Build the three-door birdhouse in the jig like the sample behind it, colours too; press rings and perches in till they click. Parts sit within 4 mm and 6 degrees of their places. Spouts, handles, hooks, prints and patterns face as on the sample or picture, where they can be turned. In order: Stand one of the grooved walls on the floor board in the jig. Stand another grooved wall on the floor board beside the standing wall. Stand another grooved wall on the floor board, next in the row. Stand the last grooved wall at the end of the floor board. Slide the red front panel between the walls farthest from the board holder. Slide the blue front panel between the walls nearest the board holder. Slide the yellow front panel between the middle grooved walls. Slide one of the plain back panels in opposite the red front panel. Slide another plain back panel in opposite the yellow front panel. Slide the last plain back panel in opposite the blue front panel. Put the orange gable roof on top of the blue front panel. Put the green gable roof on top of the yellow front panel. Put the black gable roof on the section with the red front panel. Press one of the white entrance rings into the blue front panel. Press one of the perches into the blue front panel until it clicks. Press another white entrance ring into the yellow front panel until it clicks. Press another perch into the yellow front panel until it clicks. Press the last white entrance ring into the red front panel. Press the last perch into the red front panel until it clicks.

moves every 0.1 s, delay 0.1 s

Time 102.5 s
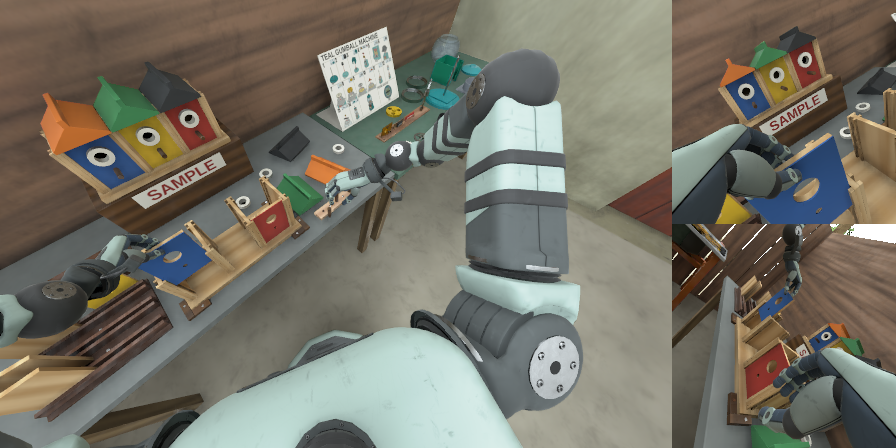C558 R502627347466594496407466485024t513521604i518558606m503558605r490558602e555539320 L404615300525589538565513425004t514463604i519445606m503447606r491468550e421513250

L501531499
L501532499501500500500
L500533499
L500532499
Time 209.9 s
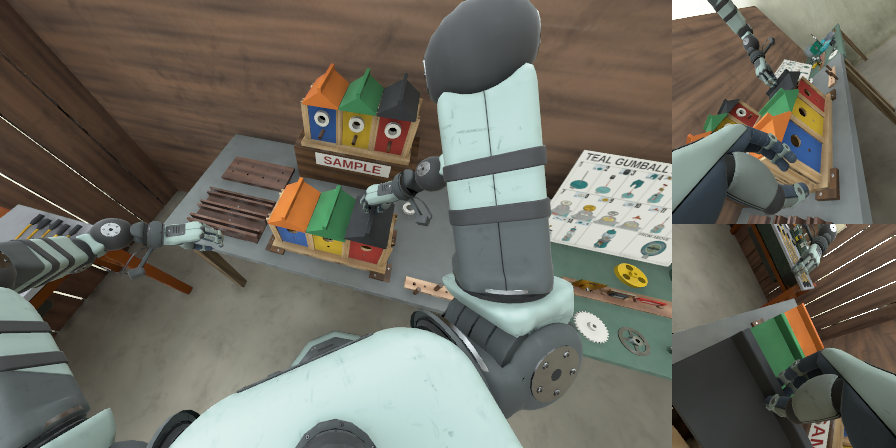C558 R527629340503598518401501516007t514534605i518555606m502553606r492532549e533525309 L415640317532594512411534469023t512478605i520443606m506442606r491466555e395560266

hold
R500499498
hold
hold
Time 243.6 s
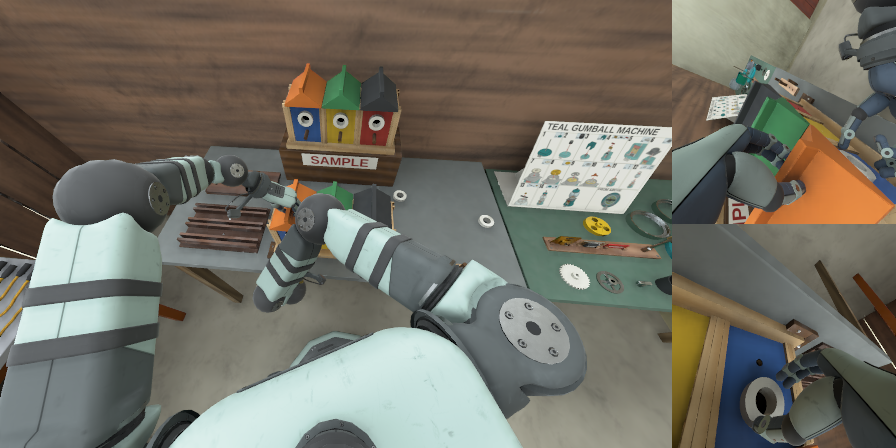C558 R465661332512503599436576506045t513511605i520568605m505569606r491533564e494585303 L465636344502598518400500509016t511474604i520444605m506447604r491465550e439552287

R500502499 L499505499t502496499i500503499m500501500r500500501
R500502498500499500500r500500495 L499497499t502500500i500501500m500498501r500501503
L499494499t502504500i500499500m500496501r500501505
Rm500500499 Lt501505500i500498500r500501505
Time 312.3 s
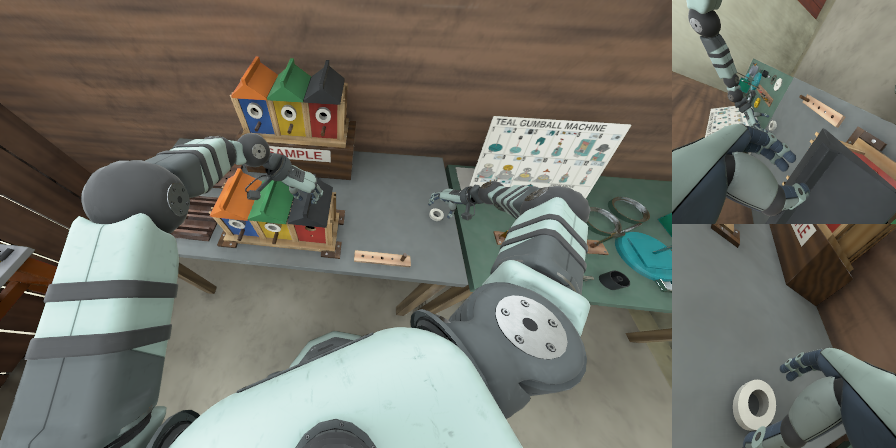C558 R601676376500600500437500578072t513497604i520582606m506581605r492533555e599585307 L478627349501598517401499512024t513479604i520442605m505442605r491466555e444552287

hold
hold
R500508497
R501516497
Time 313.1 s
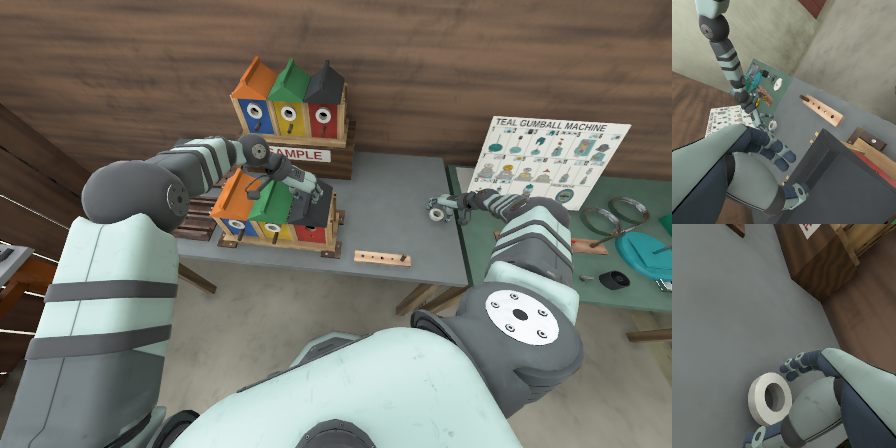C558 R601684375500600501438499578072t513497604i520582606m506581605r492533555e596593306 L478627349501598517401499512024t513479604i520442605m505442605r491466555e444552287

R499500499
hold
Rt500508500i498496500m498494500r500497502
Rt500521500i498488501m498489500r500501506
Rt500523500i499487501m498490500r500501507
Ri500488500m499491500r500502507
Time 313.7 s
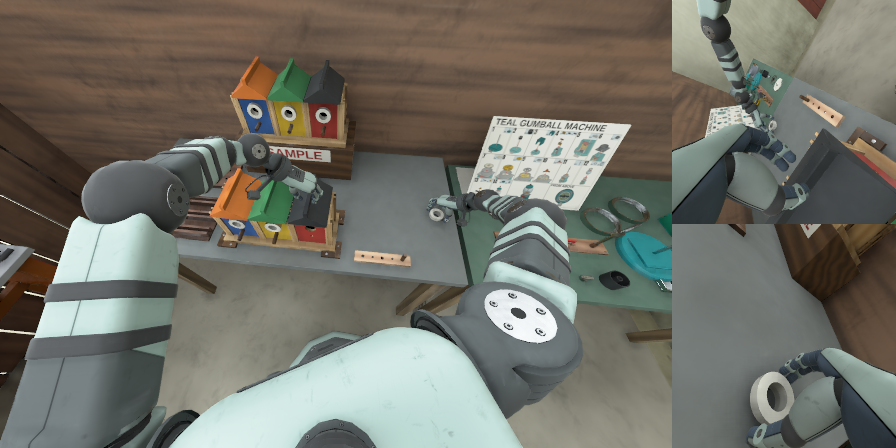C558 R601684375500600501438499578051t513510605i518574606m504573605r492533559e596593307 L478627349501598517401499512024t513479604i520442605m505442605r491466555e444552287

Rt500515499i500488499m500492500r500501505
Rt501522497m500492501r500500504
Rt501524497i499489500m500492501r500499504
Rt501524496m500490499
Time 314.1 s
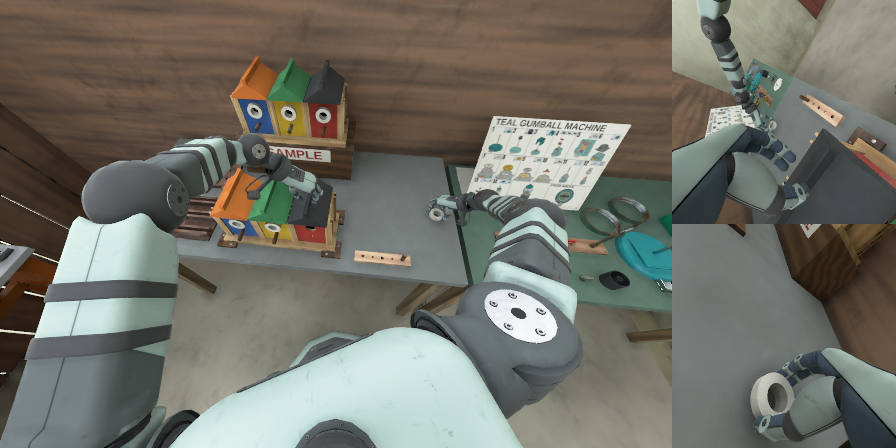C558 R601684375500600501438499578045t512514606i519571606m503570607r492534566e596593307 L478627349501598517401499512024t513479604i520442605m505442605r491466555e444552287

Rt500522496r500499503
Rr500499503
hold
hold
R500491499 L499507498500499500500t500497500i500503500m500503500
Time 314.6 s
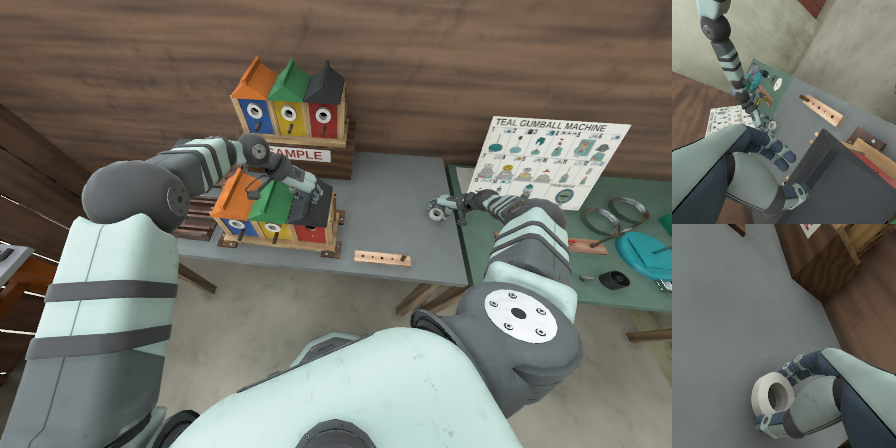C558 R601684375500600501438499578044t511515606i519572607m503571607r492532571e596593307 L478627349501598517401499512024t513479604i520442605m505442605r491466555e444553288

R498481499501499499500 L498513497i500501500m500501500
R488475499504497498500e513463497 L499515497t500490498i500504499m500504499r500500499
R477474498506495496500e515462493 L499512498t500498500i500502500m500502500r500500501
R466475497508493494500e513464492 L499510498501500500500t500497500i500502500m500502500r501500500
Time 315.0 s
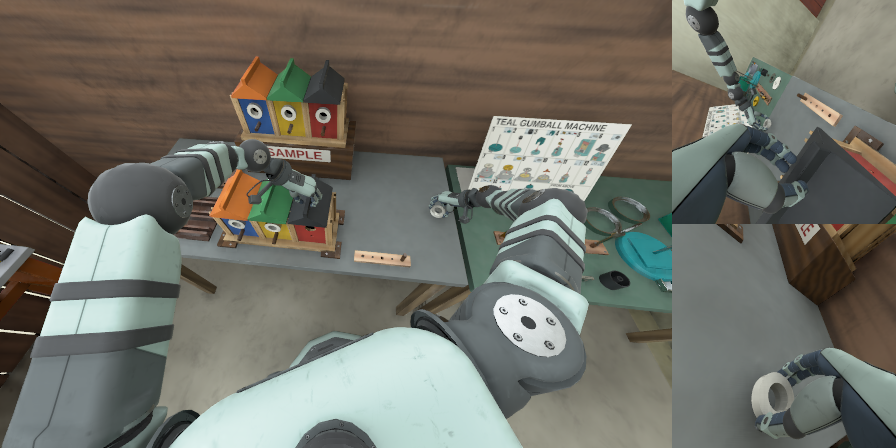C558 R598676375502600504436498577044t511515606i519572607m503571607r492532571e601580305 L478632349501599517401499511015t513473604i520445605m505445605r491466555e444555288

R456477496511490493500e508470493 L499509498t501491497i499505499m500505498r500500498e501502500
R451478496513488492500 L499509498t502482493i499509497m500509496e500505501
R450478497513488491500 L499508498t500504501i500499501m500499501r500500501
R450480495513488491500 L498510497r500500502
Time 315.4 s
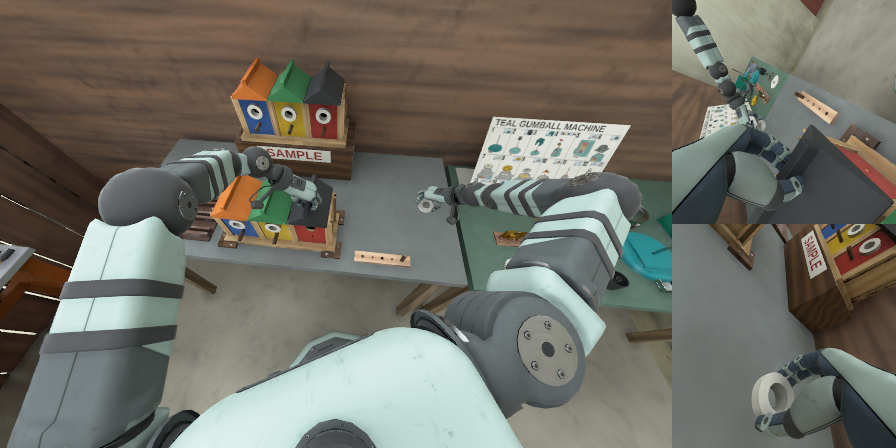C558 R581667375511597522425494566044t511515606i519572607m503571607r492532571e604570302 L478635349501598518401499511010t513471603i519448604m505449603r492466554e444556289

R451481494513488491500 L498513497t500506502i501498501m500496502
R452485491512489490500 L497513498m500499501
R454487488511489489500
R456491484510488488500 Lm500501500
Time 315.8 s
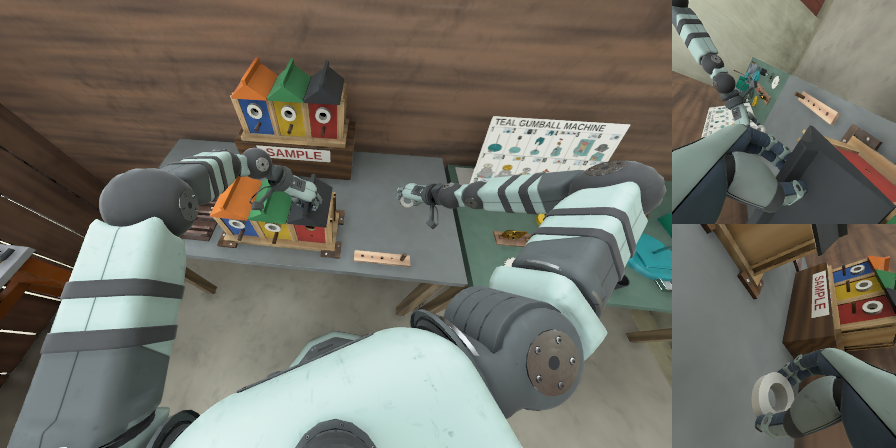C558 R560659373519589541414495551044t511515606i519572607m503571607r492532571e602564305 L478636349502598519401500511018t512477605i519445605m505446606r492466556e444557289

R458494480509489487500
R460497476509489486500 Lt501500500i501501501m500501499
R463499473508489486500 Lt501499500
R465502470507490485500 Li501502500
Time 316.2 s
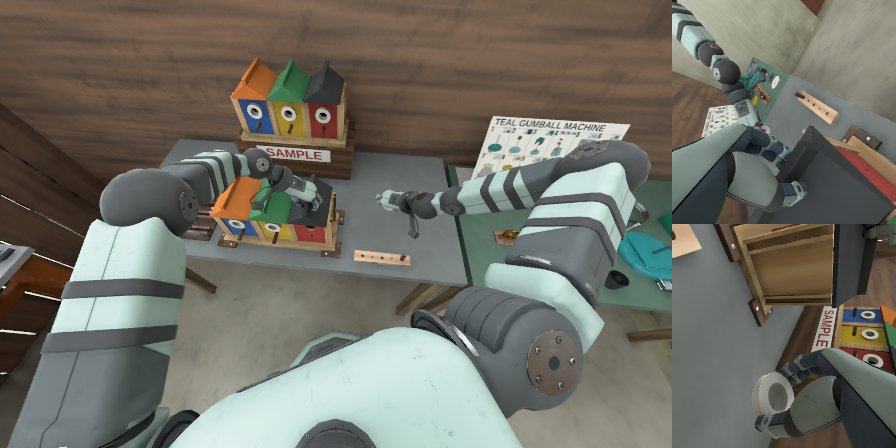C558 R544656364528578557407507537044t511515606i519572607m503571607r492532571e594561312 L478635349502598519401500511019t512477605i520445606m505446605r492466556e444557289

R467504468507491484500e468502522
R467506466507491484500e465506523 Lt501498500i501503500
R468506466506491484500
R473506470505492486500 Li501504500
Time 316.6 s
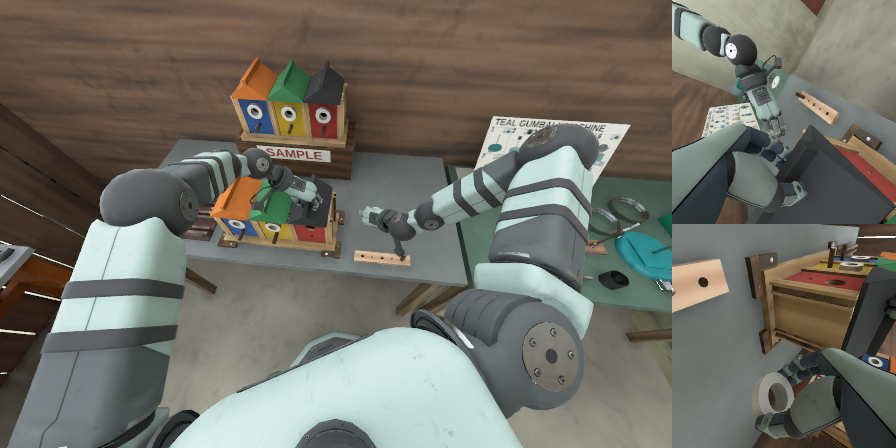C558 R530657351536564568407525525044t511515606i519572607m503571607r492532571e578562321 L478636349502598519401500511018t512477605i520444606m505447605r492466556e444557289

R478505477504494489500e474514512 Lt501497499i500504499
R482504480503495491500e489524507 Li500505499
R484504482503495491500e500539502
R485503484503495492500e509551496 Li500506499m500499501
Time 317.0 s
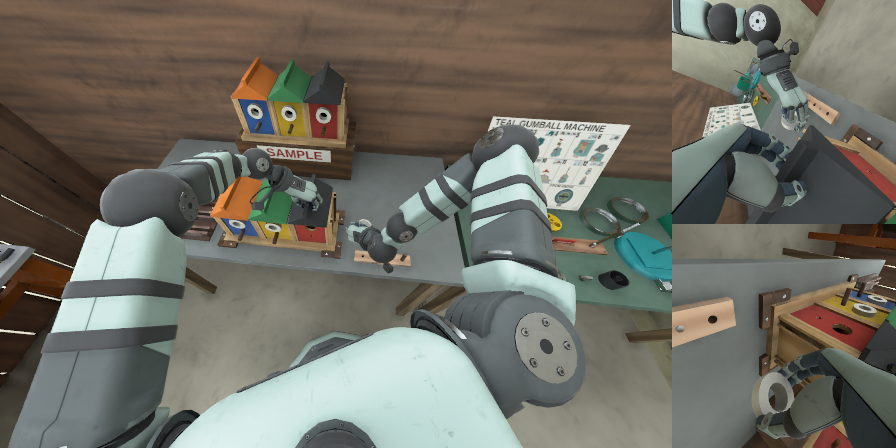C558 R521658341538554575410538519044t511515606i519572607m503571607r492532571e571572325 L478635349502598519401500511018t512477605i520444606m505447605r492466556e444557289

R488502488503496494500e516556488 Lt501496500
R489502490503497495500e518560481 Li500506498
R490502490503497495500e515558477 Li499507498
R492502490502497494500e511549476 Lt501496499
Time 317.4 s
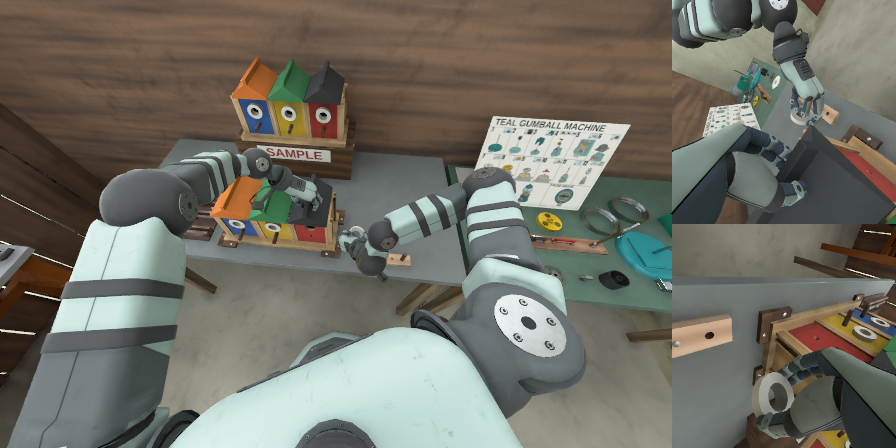C558 R516659336539547579413546516044t511515606i519572607m503571607r492532571e578597318 L478635349502598519401500511019t512476605i521444606m505446606r492466556e444557289

R491502490502497495500e505536480 L497511497499500501500i499508498m500501499
R485503485503496493500e496537481 Lt501495499
R475504475505493488500 Li500509498
R470505470507491485500
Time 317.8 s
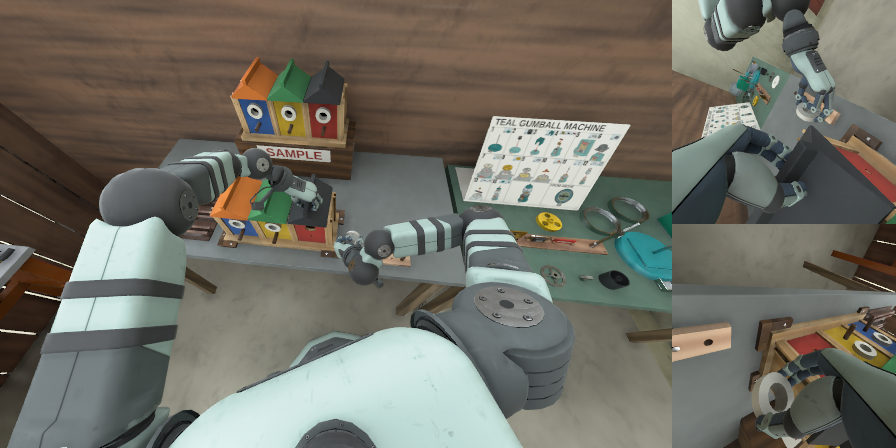C558 R511660330539540583417554513044t511515606i519572607m503571607r492532571e576614309 L478636349502598519401500511019t512477605i520444606m505446605r492466556e444556289

R467505473507489485500 Lt502494499i499509498
R465504482507487487500
R464502493507485490500 Li499510497
R464500504506483493500 Lt502493499
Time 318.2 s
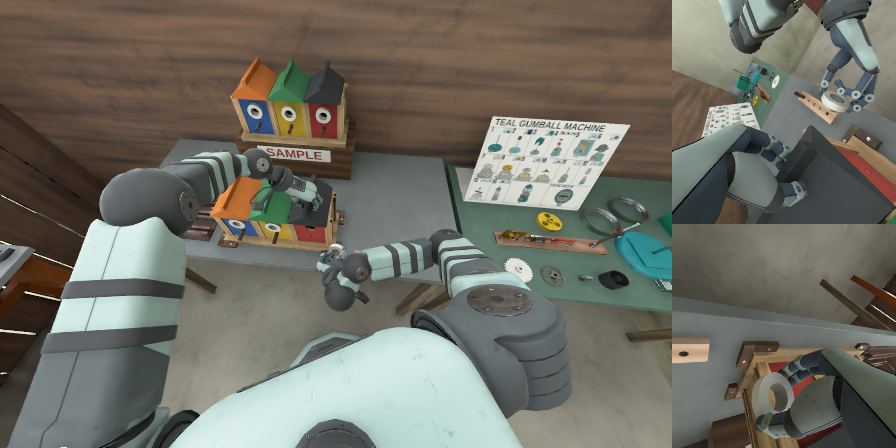C558 R498661321531524592428569506044t511515606i519572607m503571607r492532571e560623308 L478636349502598519401500511018t512477605i520444606m505446605r492466556e445556289

R464500513505481495500 Lt503493499i499511497
R466499519504482496500
R470499522503484497500 Lt503492499
R479499522502489498500 Li499512497
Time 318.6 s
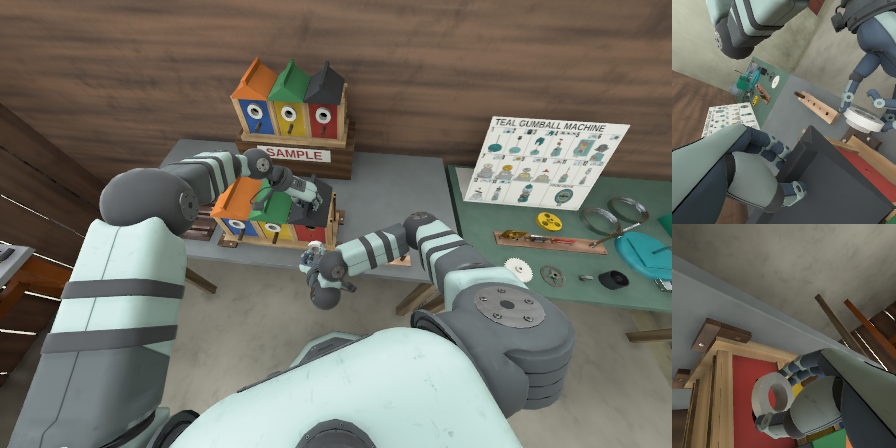C558 R482660327507515599433574493044t511515606i519572607m503571607r492532571e543607320 L478636349502598519401500511018t512476605i520444606m505446605r492466556e445556289

R491500522502495498500
R499501517 L497511498t503492498
R501501509 Li499513496m500500501
Li499514496
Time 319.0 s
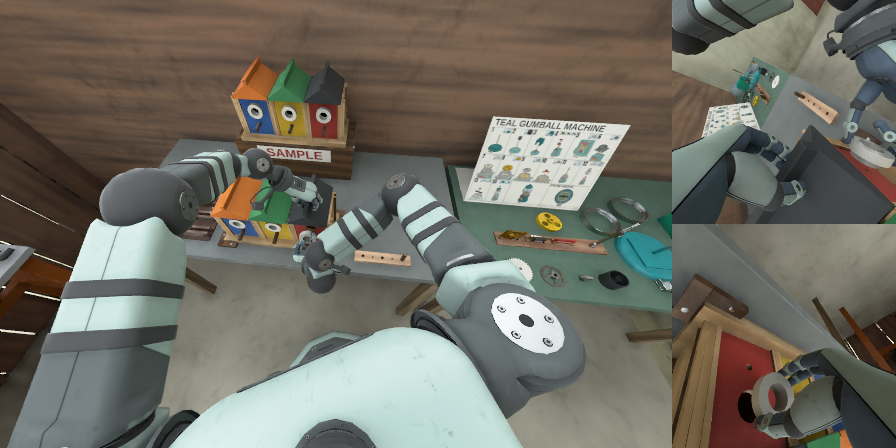C558 R478659335500513599435576491044t511515606i519572607m503571607r492532571e535592325 L478636349502598519401500511018t512476605i520444606m505446605r492466556e445556289

Lt504492498
Lt503491498
Li498514496
Li498515495
Lt503490498
R499502500 Lm500500499
Lt503489497
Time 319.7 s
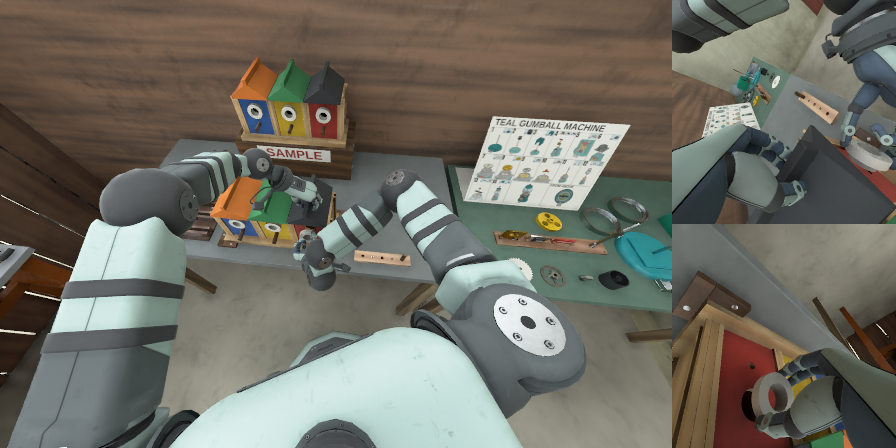C558 R478659335500513599435576490044t511515606i519572607m503571607r492532571e535592325 L478636349502598519401500511018t512477605i520445606m505446606r492466556e444556289

Li498516494
hold
R500501500500499500500
R501503502501498501500 Lt503488497
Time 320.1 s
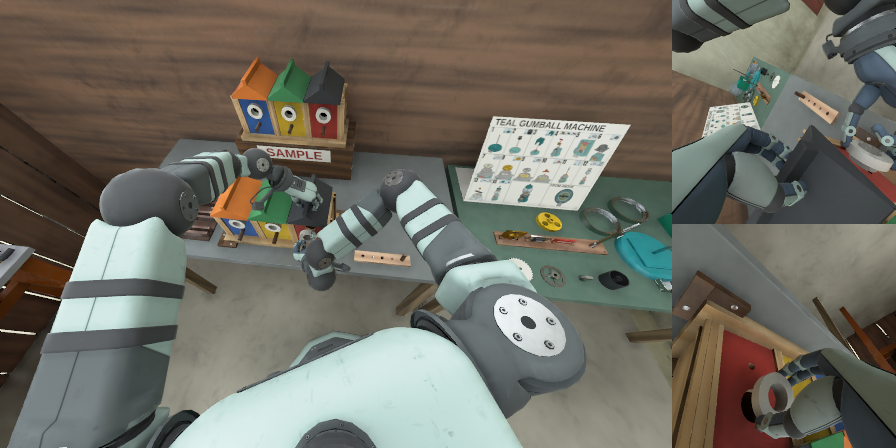C558 R478660335500513599435576490044t511515606i519572607m503571607r492532571e534591325 L478636349502598519401500511019t513477605i521445606m505446605r492466556e444556289

R503504506503497501500 Li497517494
R503503507 Lt503487497
hold
R501501501500500500500 Lt504487497
